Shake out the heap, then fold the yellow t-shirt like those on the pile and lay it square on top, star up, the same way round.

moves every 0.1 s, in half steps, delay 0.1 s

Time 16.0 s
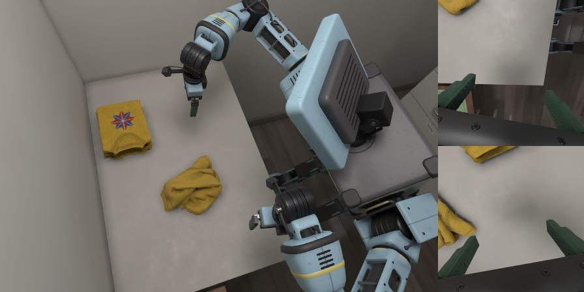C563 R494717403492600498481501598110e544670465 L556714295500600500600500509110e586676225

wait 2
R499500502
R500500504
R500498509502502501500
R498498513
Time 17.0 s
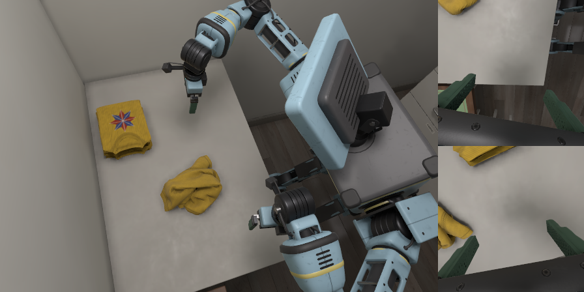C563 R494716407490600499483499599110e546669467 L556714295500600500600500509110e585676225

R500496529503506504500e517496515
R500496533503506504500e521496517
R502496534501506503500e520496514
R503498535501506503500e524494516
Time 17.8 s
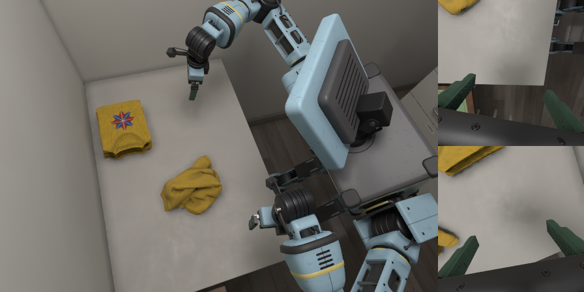C563 R494716421486599503493496600110e555668474 L556714295500600500600500509110e585676225

R509506537499508502500e528508520
R510508536497508501500e528508520
R511512534497508501500e526512519
R511514532497508501500e526516519
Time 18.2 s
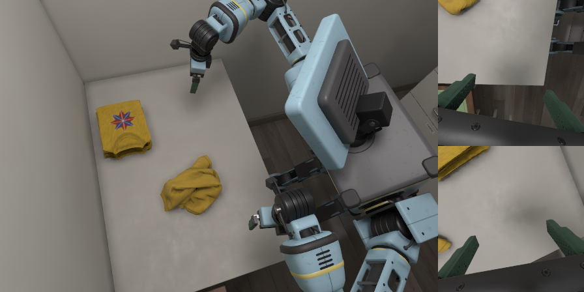C563 R496717429484599502499497600110e561669479 L556714295500600500600500509110e585676225

R511518528496506500500e525522518
R512520521496504500500e523524517
R512522517496504500500e520522514
R512524512494504499500e518526513
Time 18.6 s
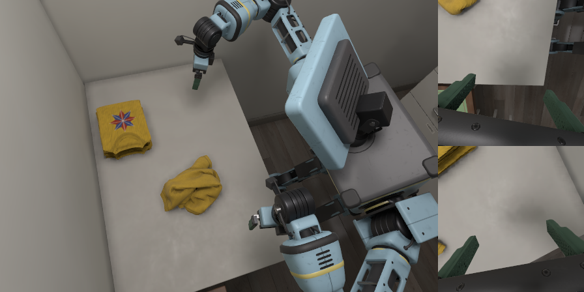C563 R499721435484599500504501600110e567674483 L556714295500600500600500509110e585676225

R511526505492502498500e515528511
R510528498491498500500e511532510
R511530492493498501500e509534509
R510530485491496500500e506536507
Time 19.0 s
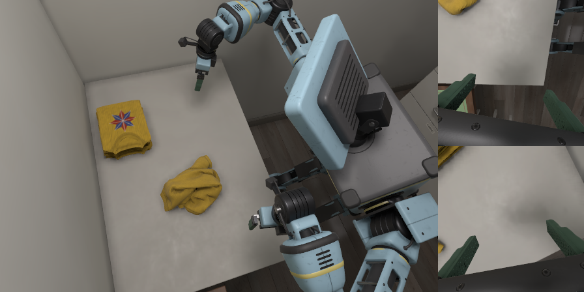C563 R501727436484599494504507600110e570681486 L556714295500600500600500509110e585676225

R508530477492494498500e500534504
R505526471492494498500e494534499
R505528467492492498500
R505524462491490500500e488534497
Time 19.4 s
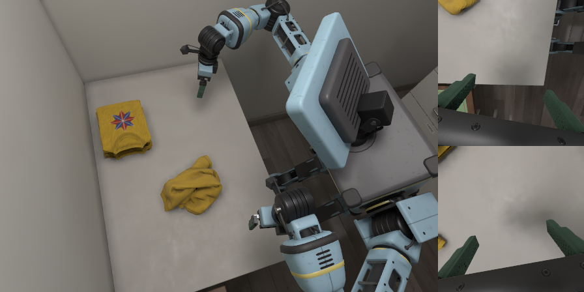C563 R502733431485598487501513599110e570688486 L556714295500600500600500509110e586676225

R503518457493488501500e483530494
R503518453495488502500e479524492
R503516448495486502500e475520488
R503514448495484502500e477516489
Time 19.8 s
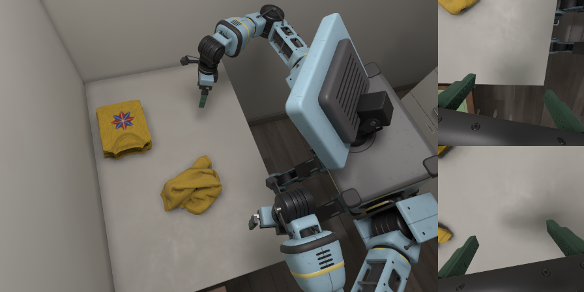C563 R503737422486597481492518598110e567695485 L556714295500600500600500509110e585676225

R503512448496484503500e472516484
R504508449496484503500e474514485
R504504449496484503500e474506485
R503502451498484504500e471504482
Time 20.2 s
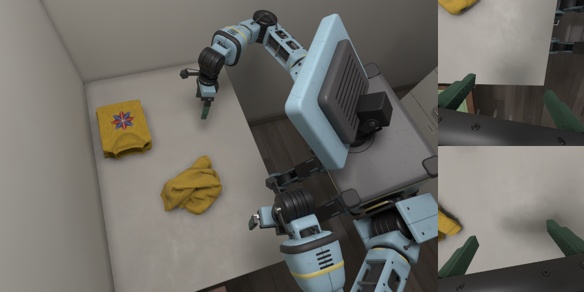C563 R504740410486596476479521596110e561699482 L556714295500600500600500509110e585676225

R505502452500484504500e471502482
R506502454502484505500e471494482
R505498458502484505500e473494483
R505496461503484504500e472492480
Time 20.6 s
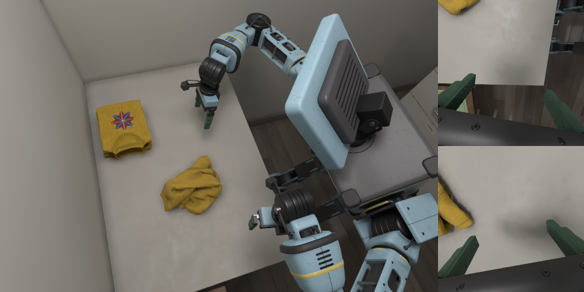C563 R505740399486596475467519592110e554699478 L556714295500600500600500509110e585676225

R506498465505484504500e474488481
R506498469506486507500e478486485
R507496472504488506500e479486483
R505494476505488504500e482484487
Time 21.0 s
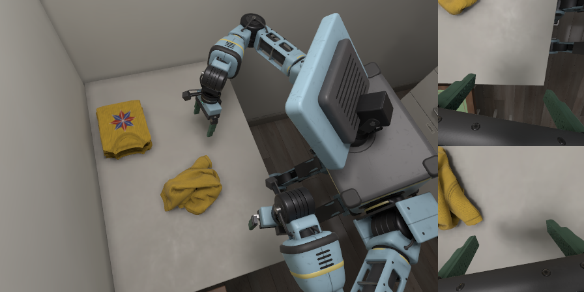C563 R507740391485596477455514588110e549697474 L556714295500600500600500509110e585676225

R503496479506488505500e481484484
R502496481506490505500e483484485
R503496484505490504500e487484490
R503496488505492504500e488482488
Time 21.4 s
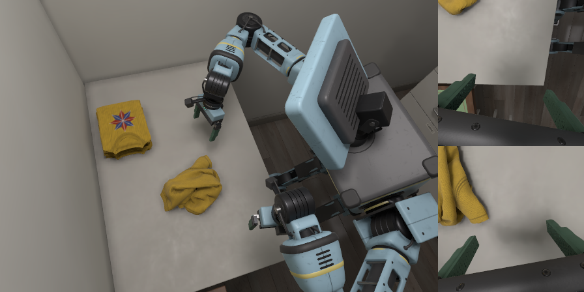C563 R508739387483596480447508585110e544693470 L556714295500600500600500509110e585676225

R502498490505494504500e491484491
R502496492505494504500e493484492
R501498494505494503500e491488491
R503500495504494502500
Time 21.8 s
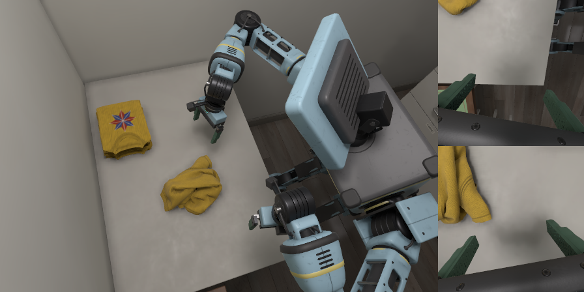C563 R508738384481596482443504582110e542689468 L556714295500600500600500509110e585676225

R502498496e497492496
R501496498501498503500e499488497
R501498498
R501500498502498501500
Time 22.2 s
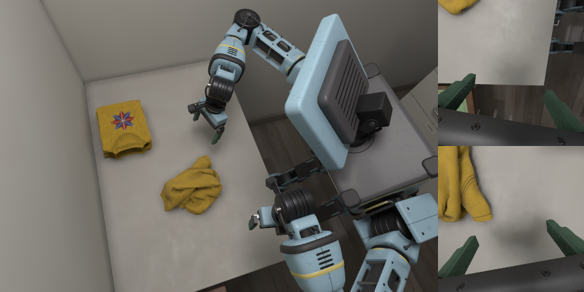C563 R508737384480597484440501580110e541688467 L556714295500600500600500509110e585676225

hold
hold
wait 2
R499500502
R499500506
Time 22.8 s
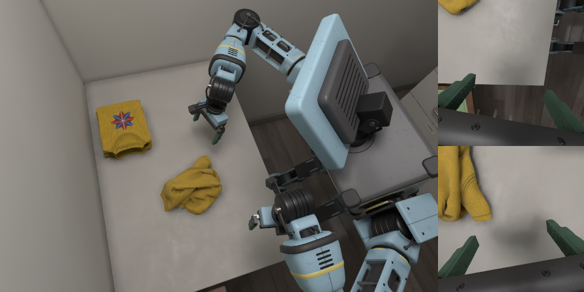C563 R509737383479597484439500580110e541687467 L556714295500600500600500509110e585676225

R500502509
R503502508
hold
hold
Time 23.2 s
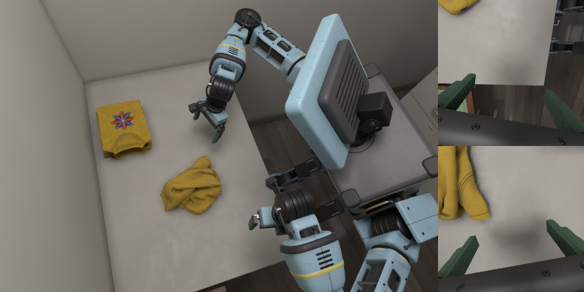C563 R509738385479597484439500580110e542688468 L556714295500600500600500509110e585676225

R498500499500500500460 L497500501500498500460
R495502497 L486504502502494501500
R490502493500498500500 L474510503502486501500
R486504487501494498500 L461516503502480501500
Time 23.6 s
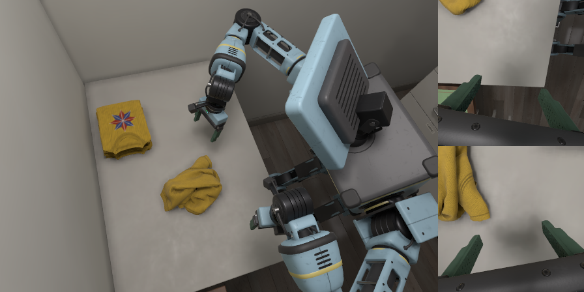C563 R508738385479597484439500579089e542688468 L554715295500600501599500512085e585676225

R483504485501494498500 L453518506503476504500
R481506484501494498500 L446520507505472504500
R479506483502492501500 L443520508505472504500
R480506482502492501500 L444522506503472504500
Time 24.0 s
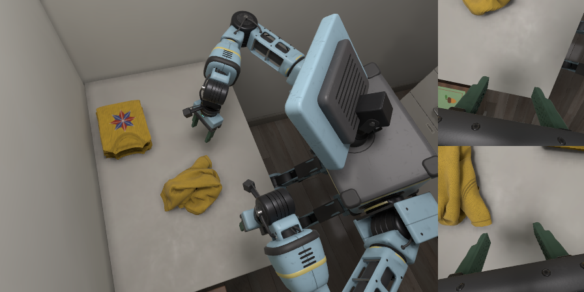C563 R504739381481597484435500576070e539688465 L543719297497600503595501532070e582679228

R480504482501494498500 L444520506503470504500
R481504484501494498500 L443520508505470504500e483504516
R481504484500492500500 L443522508505472504500
R479504483500492500500 L444520506505472504500
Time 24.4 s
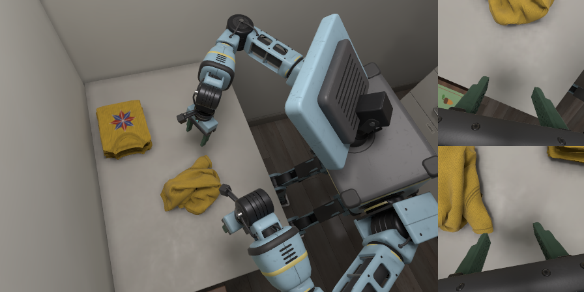C563 R500740377483597484431500573070e535688460 L531724298494600505585502552070e577681232

R479506483501494498500 L444520506505470503500
R480506482503494499500e485492480 L443520508505470504500
R482506482502492501500 L444520506503472504500
R481504484500492500500 L444520506505472504500
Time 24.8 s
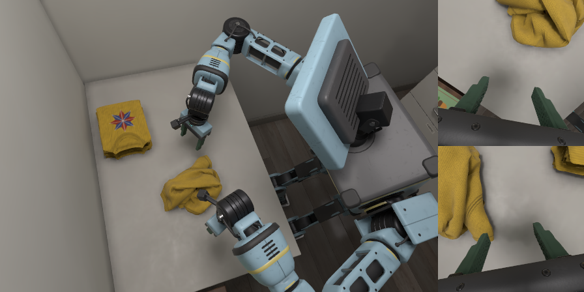C563 R495741373484597484427500569070e532688456 L518728300491599506572502570070e573683237

R479504483501494498500 L444520506505472504500
R479504483501494498500 L444520506503470504500
R481504484500492500500 L444522506503470504500e478506532
R483504485500494500500 L448518506505474504500e483504527
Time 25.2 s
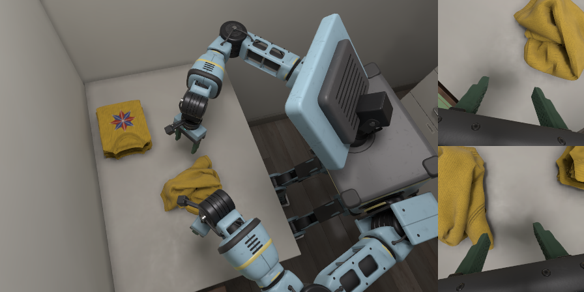C563 R491742370486598484424500565070e529688451 L505733302488599507554501584070e568686243

R485504486500496500500 L455514505505478504500
R487504490500496500500 L467512504503484504500
R493504492 L476510504501488503500
R495500496502498501500 L488504501
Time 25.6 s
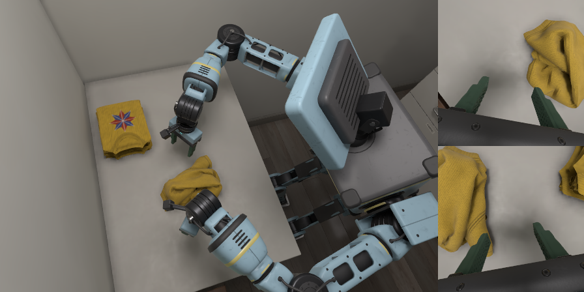C563 R488743367487598483421500562070e527689448 L497736303484599507541500591070e564687248

hold
R500498500500500500500 L500500500500500500500
hold
R500500500498500499470
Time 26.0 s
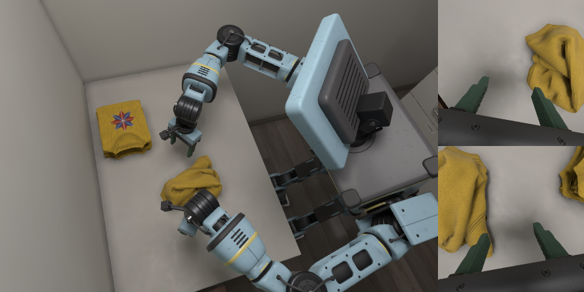C563 R487743366487598484421500561070e526688447 L496737303484598507539500592070e564688250

R500504496495502496500
R500508491492504489500
R500512487485506484500
R500516482483508481500
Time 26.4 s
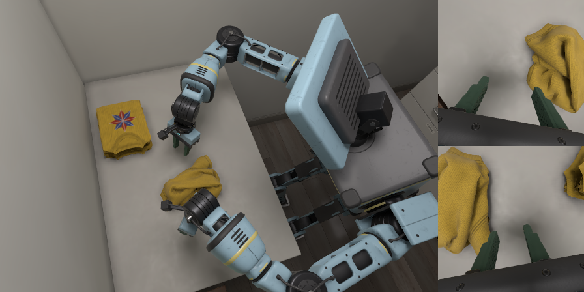C563 R487744365492597479423507563040e526689446 L496737303484598507539500592070e564688250

R500516482482508478500
R500516480480508477500
R499516479479510479500
R499514479479510479500
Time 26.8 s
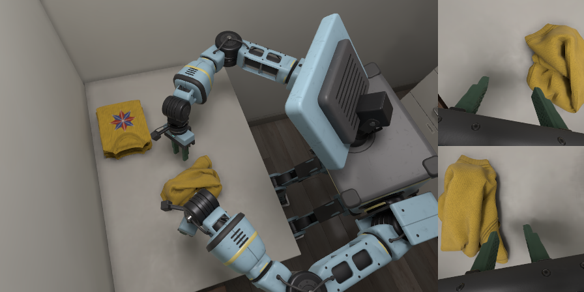C563 R487747361507593465430529565040e526694446 L496737303484598507539500592070e564688250

R499514479480508477500
R499514479480508477500
R500514482483508481500
R499510484484508483500
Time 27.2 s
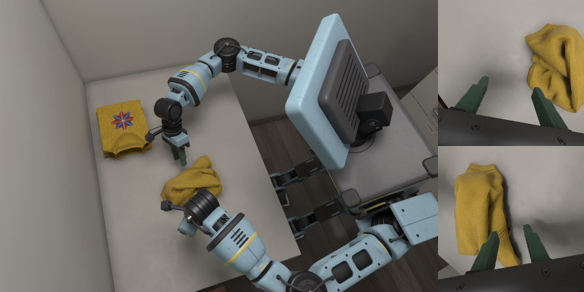C563 R487750356520585451441550563040e526700444 L496737303484598507539500592070e564688250

R500508487486506487500e498510495
R500506491492504489500
hold
hold
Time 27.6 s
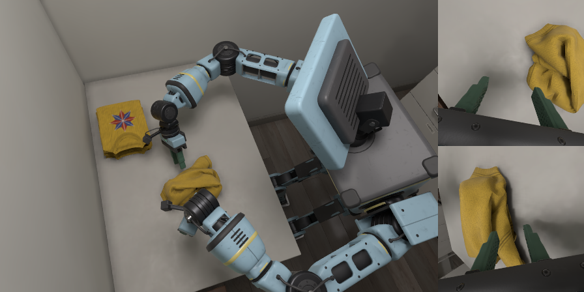C563 R487752354525578443449561561040e525703443 L496737303484598507539500592070e564688250

hold
R503504495
R506508487
R510514483
R512516479
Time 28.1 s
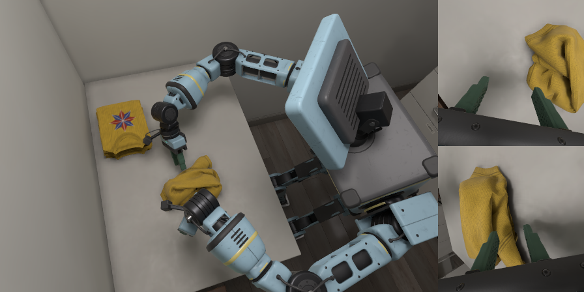C563 R487752352525578443449561561040e525704442 L496737303484598507539500592070e564688250

R510520478
R509522482
R505518489
R503512493
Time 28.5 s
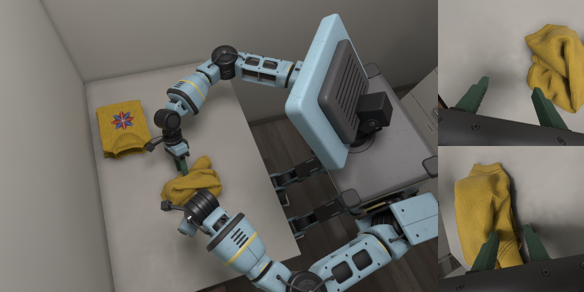C563 R490757348526578443449561561040e525706440 L496737303484598507539500592070e564688250

hold
R502506496
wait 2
R502506496498500499460
hold
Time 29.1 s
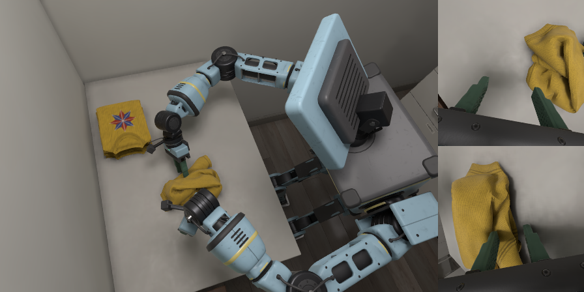C563 R490757348525578443449560561040e524706439 L496737303484598507539500592070e564688250

hold
hold
hold
hold
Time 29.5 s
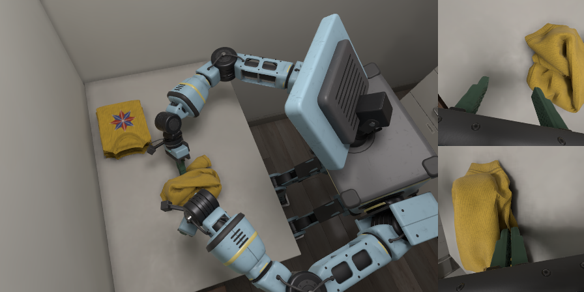C563 R490758347525578443449561561003e524707439 L496737303484598507539500592070e564688250

hold
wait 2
R501488503500494504500 L503498499501504503500
R500476504500488509500 L508496497505508504500
R502464505499486511500 L512494497506512505500
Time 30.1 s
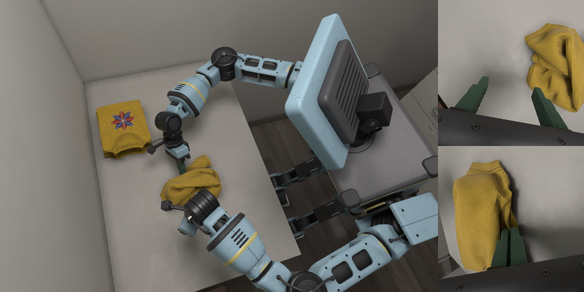C563 R490757347525578443447561560002e525707439 L496736303483598507540500592070e564688249

R502458505498482513500 L515494496508514506500
R503452508499480515500 L515492496509516509500
R503448508499480515500e500468509 L516492494509516509500
R504444506499478517500 L518492495507518508500
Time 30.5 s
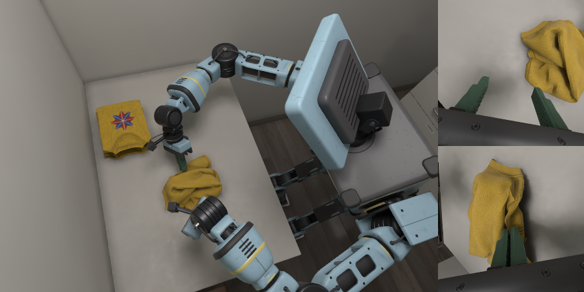C563 R491748349524580446434555552002e524703441 L499735302479597515550497587070e568689242

R505442504497478516500 L518492495507518508500
R507440503495480515500 L518492495509518509500
R507438503492484516500 L517492497509518509500
R507436503490484517500 L518490495509516509500
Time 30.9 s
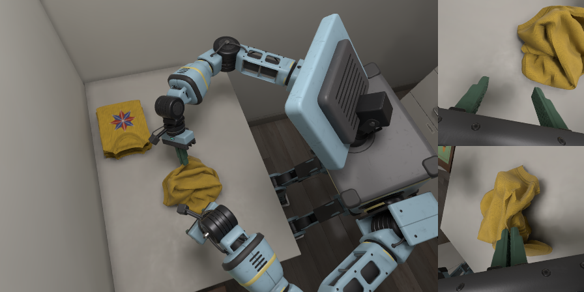C563 R492736350522582447421547539002e525697443 L503733301476594524561496579070e573691236

R507436503490484517500 L518490495507516508500e524502474
R509434500490484517500 L518492495508518506500
R509432500490484517500e506474512 L517492497510518507500
R511430501490486517500e508472515 L518492495509516509500
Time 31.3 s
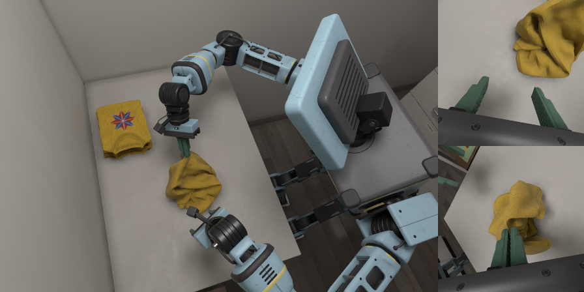C563 R494721351518581444411537525002e526693446 L507731300474591533571495570070e578693230

R513428500490486517500 L520490496509516509500
R513428500490484517500 L520492496507518508500
R514426498490484517500 L517492497507518508500
R514424498490484517500 L518492495509518509500
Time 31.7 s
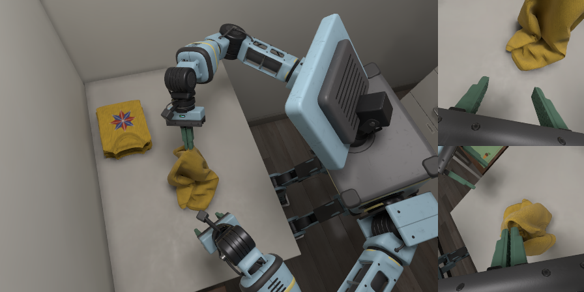C563 R497706351513578439404526512003e527687448 L511729299473586543580496560070e583695225

R516422499489484519500e504474506 L520490496509518509500
R517420497489484519500e503470499 L520490496510516507500
R517420497490484517500e502474496 L520490496508516506500
R517426497490486515500e501474494 L516494494507516508500
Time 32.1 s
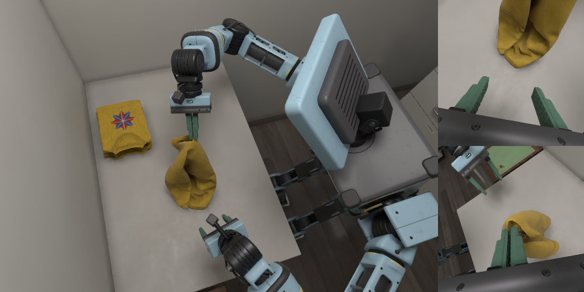C563 R500689351510575434401512499003e528682449 L515727298474581552587497548070e588698221

R515436496491488514500 L514494498507514508500
R512448497493492510500 L512494499505510504500
R509462500495494506500 L508496497503508504500
R504482500496496503500 L505498498
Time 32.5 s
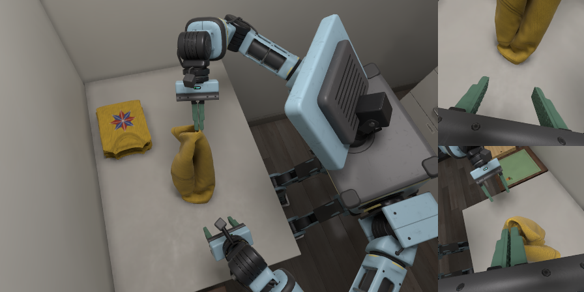C563 R504674350509571431401502489003e528677447 L518725297475577558592500539070e591700219

R501494498499498502500
hold
hold
hold
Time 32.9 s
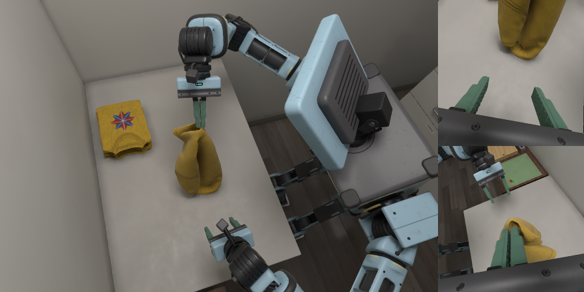C563 R505672350509571430401500487003e528677447 L519725297476577559593500538070e592700219

hold
hold
hold
hold
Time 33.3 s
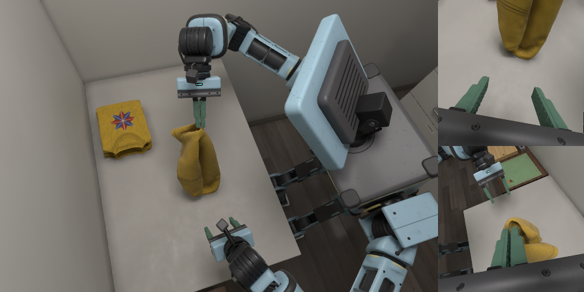C563 R505672350509571430401500487003e528677447 L519725297476577559593500538070e592700219

hold
hold
hold
hold
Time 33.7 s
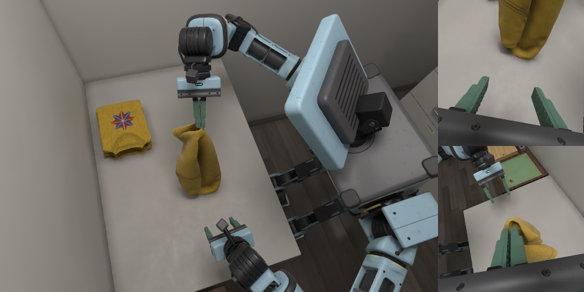C563 R505672350509571430401500487003e528677447 L519725297476577559593500538070e592700219

hold
hold
hold
hold
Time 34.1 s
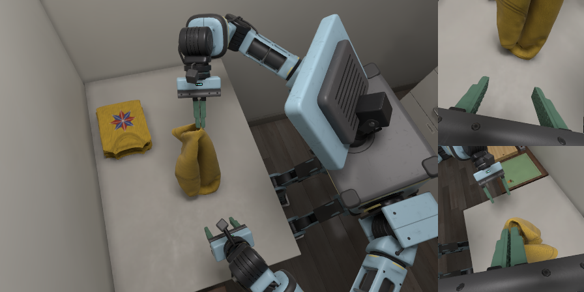C563 R505672350509571430401500487003e528677447 L519725297476577559593500538070e592700219

hold
hold
hold
hold
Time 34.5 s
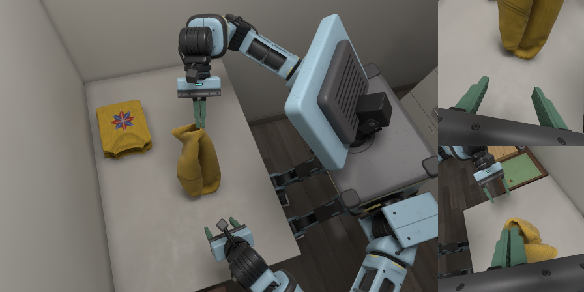C563 R505672350509571430401500488003e528677447 L519725297476577559593500538070e592700219

hold
hold
hold
hold
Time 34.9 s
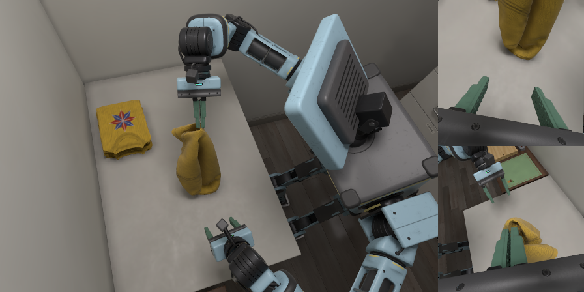C563 R505672350509571430401500488003e528677447 L519725297476577559593500538070e592700219

hold
hold
hold
hold
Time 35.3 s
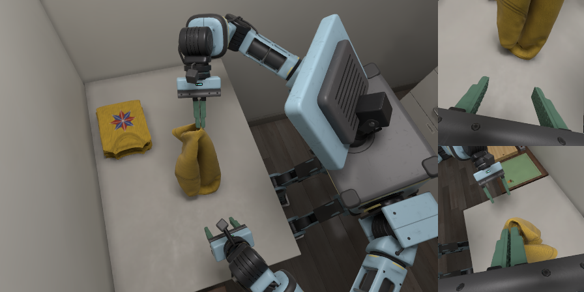C563 R505672350509571430401500487003e528677447 L519725297476577559593500538070e592700219

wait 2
R502492501e496506494 L500492500e498504504
R502478501e488510483 L500478500e496510509
R503464499e486506473 L500464500e496508514
R501454498e488494470 L500454500e494498517
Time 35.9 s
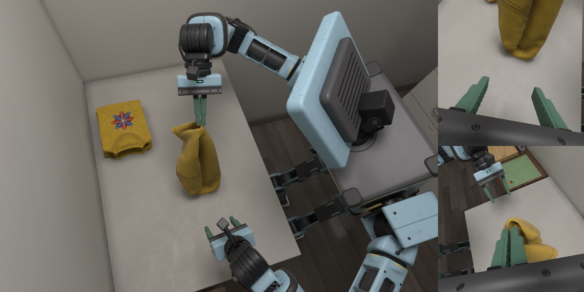C563 R505668351509571430401500488003e527678445 L519721297475577559593501538070e592701219

R502446501499500502500e490482471 L500446500e494488517
R502452501e495478478 L500452500499500502500e498480514
R500458500e498472481 L499458502e500474513
R500458500e501468485 L499456502e500472513
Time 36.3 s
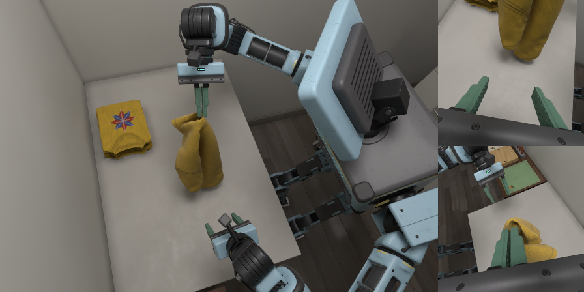C563 R505657351508570429401499488003e525675439 L519710297475577559593502538070e591699223

R503456499e501468483 L500456500e500472513
R501458498e503470484 L500460500e503472512
R500462500502500501500e503470484 L502462501e504474515
R498468499e506474483 L500468500e505476518
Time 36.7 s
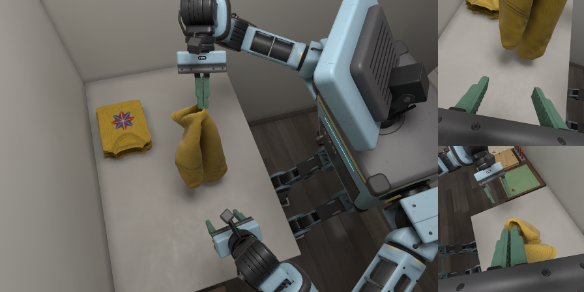C563 R505647350508570429401499488003e525668436 L519700297475577559593502538070e591692226

R498480499501500498500e507482486 L500480500501500498500e509480518
R496498498e504500486 L500498500e504500515
R496506498501500498500e498510490 L498506499501500498500e500510509
R498504499 Le496508503
